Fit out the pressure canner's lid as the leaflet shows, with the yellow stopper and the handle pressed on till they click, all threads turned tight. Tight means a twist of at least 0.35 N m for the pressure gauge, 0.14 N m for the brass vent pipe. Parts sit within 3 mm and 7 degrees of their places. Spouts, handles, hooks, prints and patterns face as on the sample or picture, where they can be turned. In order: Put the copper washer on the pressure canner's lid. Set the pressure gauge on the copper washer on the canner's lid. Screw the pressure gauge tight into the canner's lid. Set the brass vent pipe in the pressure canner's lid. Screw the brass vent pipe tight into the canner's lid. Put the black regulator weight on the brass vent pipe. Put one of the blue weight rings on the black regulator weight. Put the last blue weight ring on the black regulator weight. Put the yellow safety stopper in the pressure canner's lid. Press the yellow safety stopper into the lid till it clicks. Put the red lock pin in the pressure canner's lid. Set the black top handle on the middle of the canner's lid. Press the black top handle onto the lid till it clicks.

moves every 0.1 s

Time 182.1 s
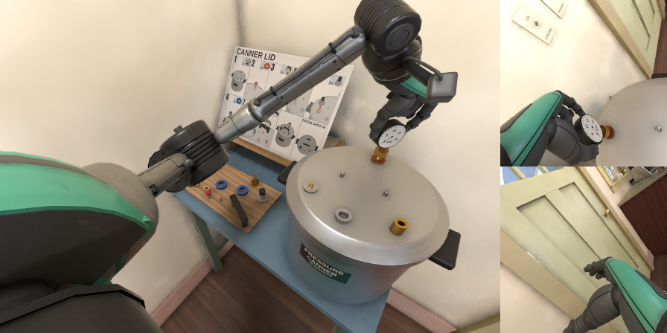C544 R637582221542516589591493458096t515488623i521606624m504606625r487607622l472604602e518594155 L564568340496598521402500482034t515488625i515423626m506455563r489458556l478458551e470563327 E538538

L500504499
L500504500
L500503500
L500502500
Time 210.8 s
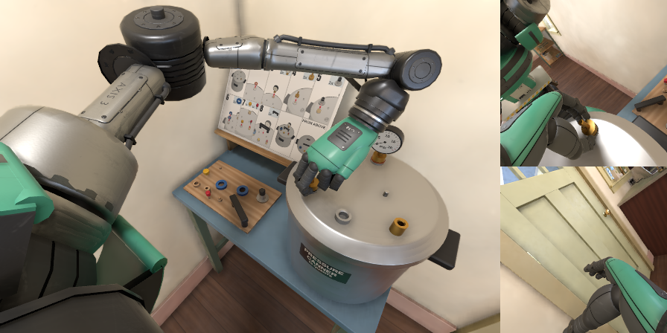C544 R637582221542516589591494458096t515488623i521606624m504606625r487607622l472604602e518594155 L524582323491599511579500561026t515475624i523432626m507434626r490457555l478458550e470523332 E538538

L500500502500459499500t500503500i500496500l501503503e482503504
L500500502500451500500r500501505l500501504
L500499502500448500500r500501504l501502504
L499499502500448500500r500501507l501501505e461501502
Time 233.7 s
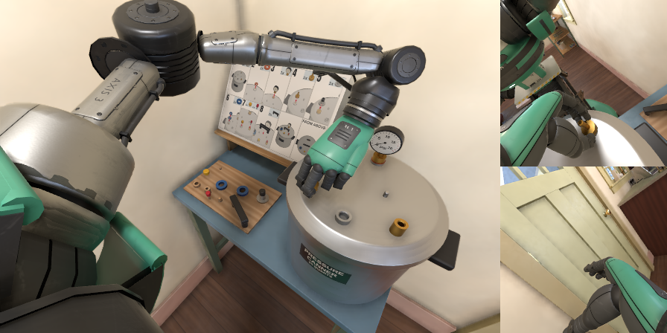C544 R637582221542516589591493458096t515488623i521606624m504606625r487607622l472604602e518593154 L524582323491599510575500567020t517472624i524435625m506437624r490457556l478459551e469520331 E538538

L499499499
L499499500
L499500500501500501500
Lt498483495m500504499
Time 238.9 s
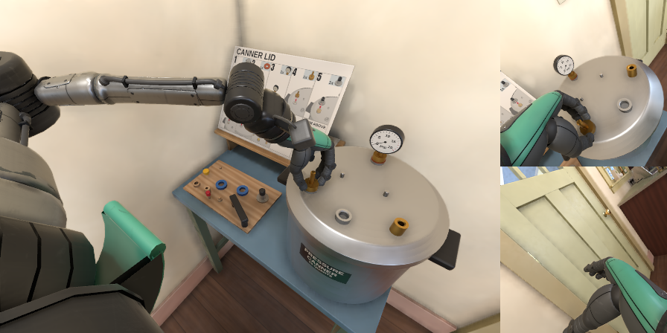C544 R637582221542516589591493458096t515488623i521606624m504606625r487607622l472604602e518594154 L523583323504599487407499464020t515470624i524434625m505435625r490459558l479459553e413529322 E538538

L501500499499546500500r499499498l500499498e507498505
L501500499499546500500r499499498
L501500499500548500500l500499499
L501500498500551500500e532495517
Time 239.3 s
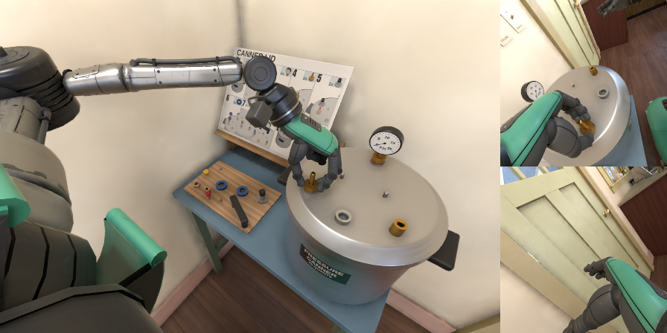C544 R637583221542516589591493458096t515488623i521606624m504606625r487607622l472604602e518594155 L523583324495599487404499529019t515470624i524435625m505435625r490458556l478458551e419529325 E538538

L501500498499550499500
L500499497499544500500
L500499497500532500500
L499499497500516500500
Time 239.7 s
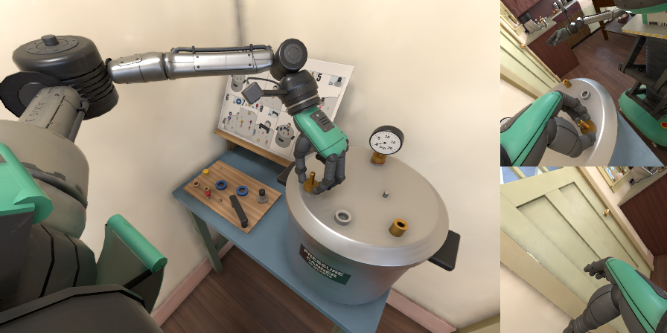C544 R637583221542516589591494458096t515488623i521606624m504606625r487607622l472604602e517594154 L523583324490599491433500574019t519471624i524435625m504437624r490458556l478458551e433528331 E538538

Lt498473490m501510495r500499500
hold
Lt496474490
Lt497486496i499507498m501505498
Lt501500500i500501500m500501500r500501500
L498499497500500501500t500501500i500499500m500499500
L498499497500499501500t500501500i500498500m500498500
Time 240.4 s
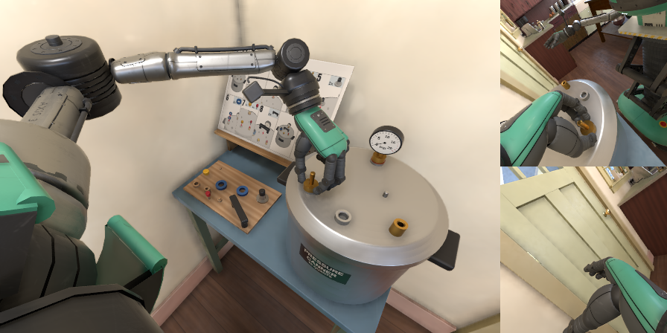C544 R637583221542516589591493458096t515488623i521606624m504606625r487607622l472604602e518594154 L524583324490599490434500575022t519473625i523434625m504437625r490458556l478458551e434528331 E538538

Lt500501500i500497500m500497500
L499499499501498500500t501501500i500497500m500497500
L499493500t499506499i500495500m501494500r500500503l501502502
L499482500t497505499i500497500m502494500r500501504l500501503e499491499
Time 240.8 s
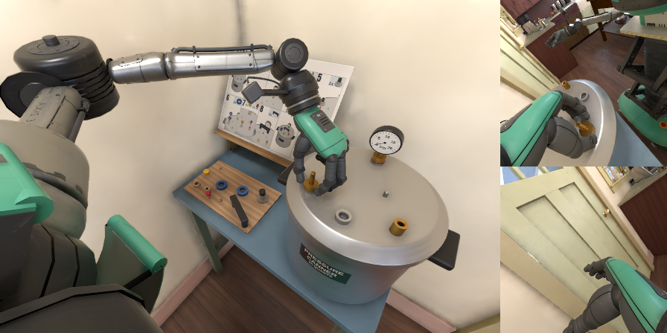C544 R637583221542516589591493458096t515488623i521606624m504606625r487607622l472604602e518594155 L523582323490599491432500573028t519475625i523431625m504432625r490458557l478458551e433528331 E538538

L496473504501499500500l501502506e496489497
L490469512501497499500t497501500r500501506l500501504e490493496
L481475523503494497500e479497491
L472492533505490496500r500500504l500500502e470505489
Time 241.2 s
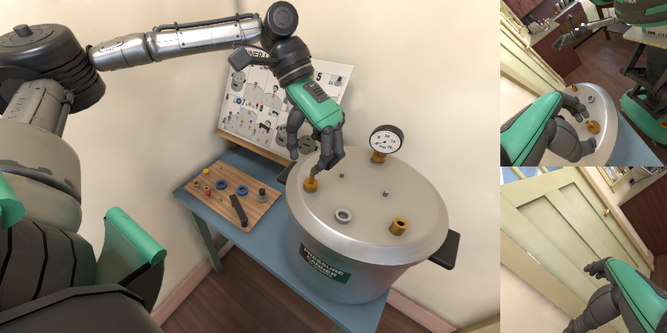C544 R637582221542516589591494458096t515488623i521606624m504606625r487607622l472604602e517594155 L519571328492599493429500570035t516479624i523429625m506428625r490460563l478460557e428525329 E538538

L468506539506486495500r500500502e465510485
L468514541507484495500r500500502l500500502
L470519539508484495500
L473523536509484495500
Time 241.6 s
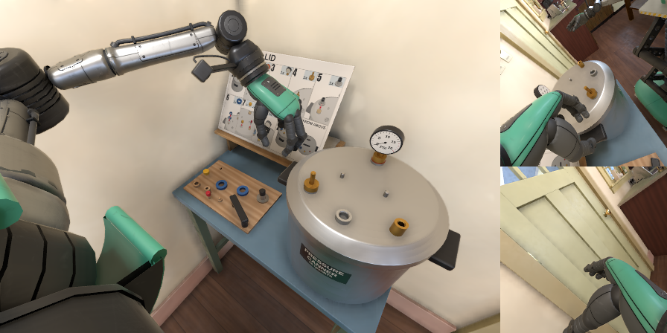C544 R637582221542516589591493458096t515488623i521606624m504606625r487607622l472604602e518594154 L507576345500600501415500553035t515479624i523429625m506428625r490460566l478460559e414530322 E538538

L476527533509484495500l501500501
L479531530510484496500
L483535527510484497500
L487539523510484497500
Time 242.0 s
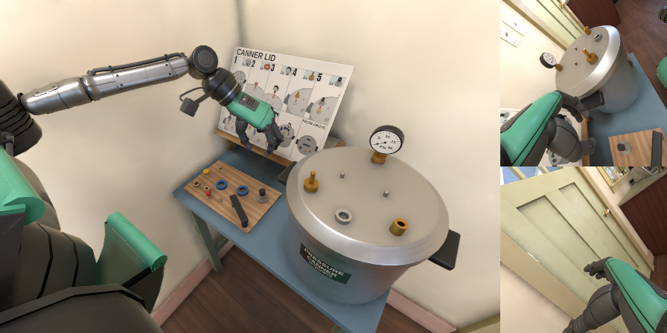C544 R637582221542516589591493458096t515488623i521606624m504606625r487607622l472604602e518594154 L498589359505599515405499532035t515479624i523429625m506428625r490460566l479460560e405535316 E538538

L492544518510484498500
L497548513510484498500
L502549508510484499500
L506550503510485500500
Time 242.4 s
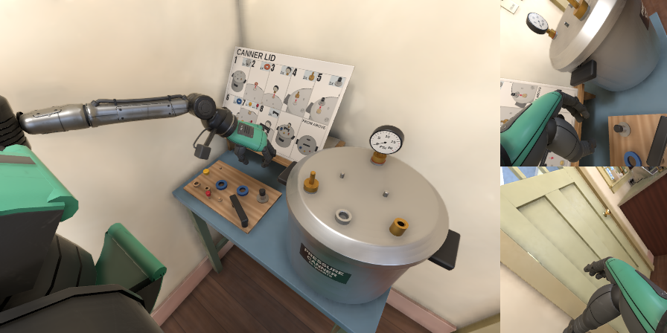C544 R637582221542516589591493458096t515488623i521606624m504606625r487607622l472604602e518594155 L496608365501596530400499510035t515479624i523429625m506428625r490460566l479460560e403538314 E538538

L510547499509487500500
L511542497508488499500
L510536497507490499500
L507532498505493500500e516505513
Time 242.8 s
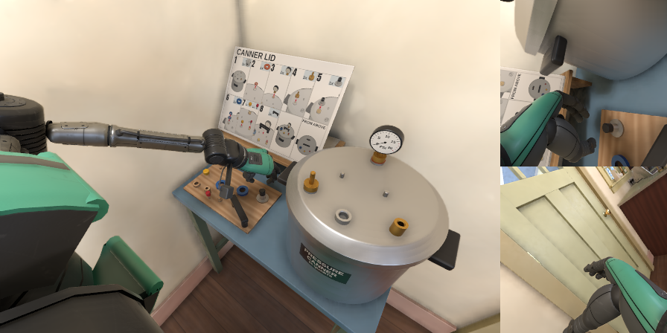C544 R637582221542516589591493458096t515488623i521606624m504606625r487607622l472604602e518594155 L499626365496592540400499493035t515479624i523429625m506428625r490460566l479460560e408540318 E538538

L505526500503496500500
L503519503
L500514502
hold
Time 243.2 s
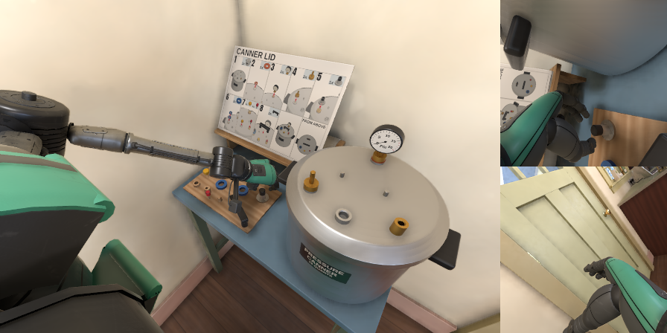C544 R637582221542516589591493458096t515488623i521606624m504606625r487607622l472604602e518594154 L500634365494591542401499489035t515479624i523429625m506428625r490460566l479460560e412542321 E538538

hold
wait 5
Lt499501501i500498501m500501500
Lt500508502i499489502m500509496
L500500501t500519502i496478502m499521480
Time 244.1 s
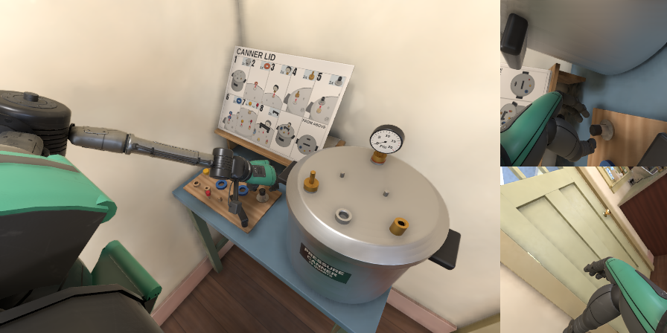C544 R637582221542516589591493458096t515488623i521606624m504606625r487607622l472604602e518594154 L500635365494591542401499489038t515481625i523425626m506430624r490460566l479460560e413542321 E538538

Lt500528499i494472499m500527461
L500500500t500526497i494477496m501519456
Li495487496m501508470
Lm501502489
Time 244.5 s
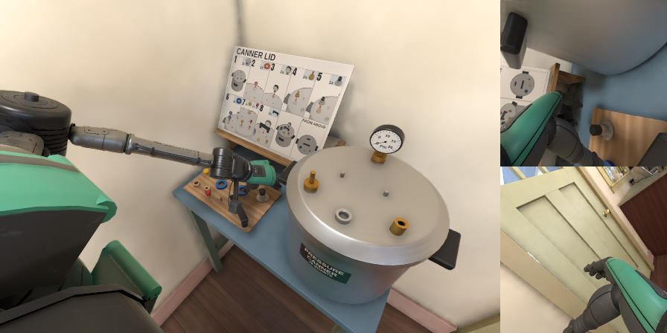C544 R637582221542516589591493458096t515488623i521606624m504606625r487607622l472604602e518594154 L500635366494591542401499489067t515510624i517399625m506457578r490460566l479460560e413542321 E538538

Lm500500496
hold
hold
L500501500t500490501i500506500
L500503501t500485501i500511500
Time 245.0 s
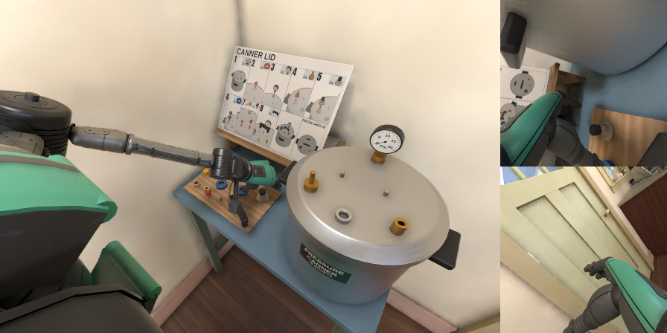C544 R637582221542516589591493458096t515488623i521606624m504606625r487607622l472604602e518594154 L500635366494591542401499489063t515507624i515401625m506456574r490460566l479460560e413542321 E538538

L500504501t500485501i500512501
L500504501t500488500i500512500
L500504501t500487500i500513500
L500504501t500487500
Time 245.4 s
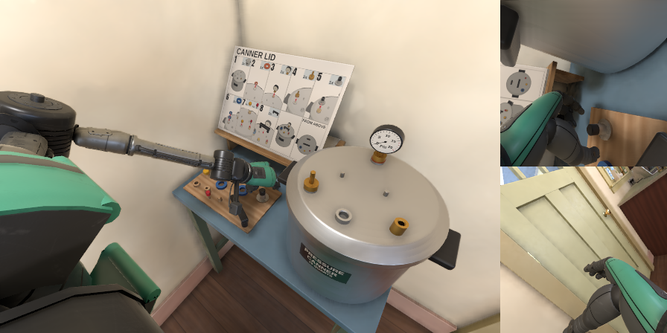C544 R637582221542516589591493458096t515488623i521606624m504606625r487607622l472604602e518594154 L500637366494591542401499489038t515490624i515417625m506456574r490460566l479460560e414543322 E538538

L500504501t500488500i500511500
L500504501t500490500
L500504501t500497500
L500504501t500499500i500505500
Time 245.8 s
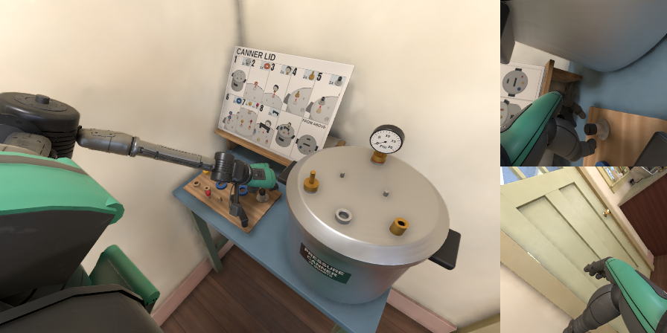C544 R637582221542516589591493458096t515488623i521606624m504606625r487607622l472604602e518594154 L499639366494591542401499489024t515480624i515426626m506457574r490460566l479460560e414543322 E538538

L500504501t500502500i500501500
L500504501t500493499i500508499m500500499r500500499l500500499
L500504501t500498500i500501500m500499500r500500499l500501500
L500504501t500494499i500507499m500500499
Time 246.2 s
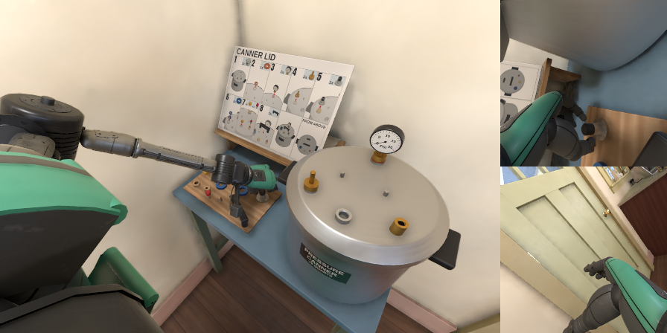C544 R637582221542516589591493458096t515488623i521606624m504606625r487607622l472604602e518594154 L500641367494591542401499489019t515477624i516430625m506456574r490460566l479461559e415544323 E538538

Lt500501500i500498500m500500501r500500501
Lr500500501
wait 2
Lt500498500i499502500
Lt500496500i499504500
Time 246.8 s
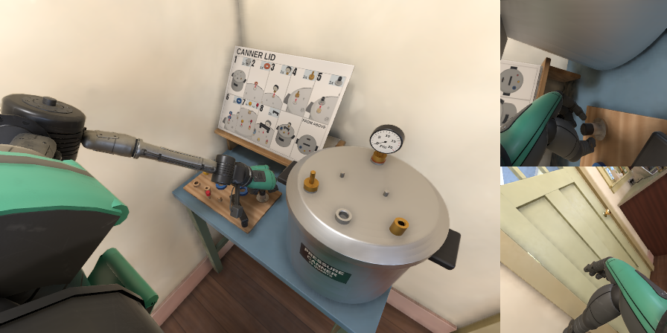C544 R637582221542516589591493458096t515488623i521606624m504606625r487607622l472604602e518594154 L500641367494591542401499489019t515477624i515429625m506456575r490460566l479461560e416545323 E538538

hold
Lt500496500i500504500
Lt500497500i500504500
Lt500497500i500504500
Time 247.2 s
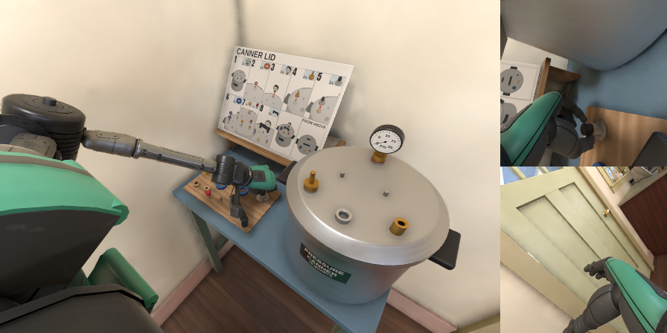C544 R637582221542516589591493458096t515488623i521606624m504606625r487607622l472604602e518594154 L500641367494591542401499489012t515472624i515434625m506457574r490460566l479461560e415545323 E538538

Lt500497500i501505500
Lt500497500i501505500
Lt500496500i501505500
Lt500498499i500503499
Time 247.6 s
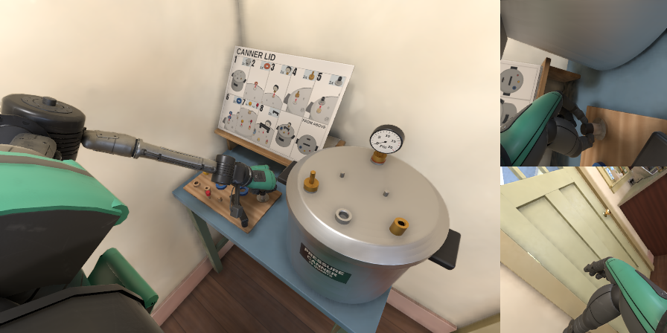C544 R637582221542516589591493458096t515488623i521606624m504606625r487607622l472604602e518594154 L500641367494591542401499489008t515471624i516438626m506457574r490460566l479461560e415545323 E538538

Lt501492498i501508497m500500498r500500498l500499498
Lt501486496i502514495m500500497r500500497l501500497
L500499500t501484495i502515495
L500492498t501483495i502515495m500500497r500500497l501499497
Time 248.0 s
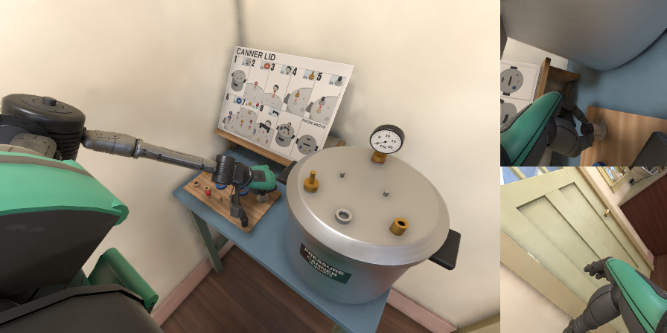C544 R637582221542516589591493458096t515488623i521606624m504606625r487607622l472604602e518594154 L500641367494591542401499489006t515470624i516439625m506456572r490460564l479461557e415545323 E538538

L500483497m500500497r500500497l501500497
L499471496500501500500m500500497
L497461496500503500500m500500497r500500497l500500498
L493452498500507500500
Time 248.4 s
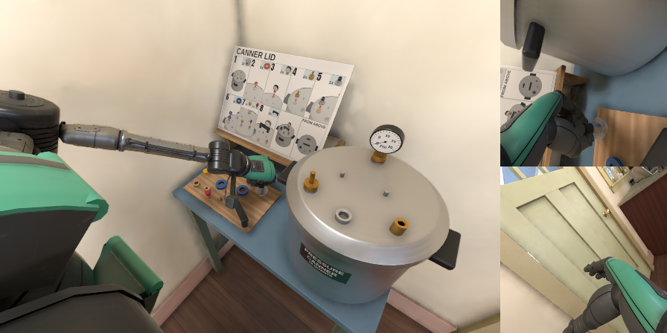C544 R637582221542516589591493458096t515488623i521606624m504606625r487607622l472604602e518594154 L499628366496590542400499492006t515469624i515439625m507456568r490460560l479461554e410541320 E538538

L491446499500511500500t502484495m500500497r500499497l500499498
L491443499500514500500
L492443497499515500500m500500497r500499498l500499498
L496443494499516500500
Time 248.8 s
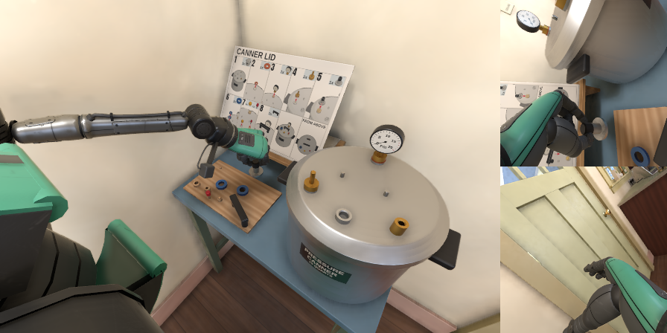C544 R637582221542516589591493458096t515488623i521606624m504606625r487607622l472604602e518594154 L496605365504590542401499511006t515469624i515439625m507456565r491459558l479460552e400538311 E538538

L499443489499516500500m500500497r499499499l500499499
L504445483500516500500
L509448478500516500500
L515453473500516501500m500499499r500499499
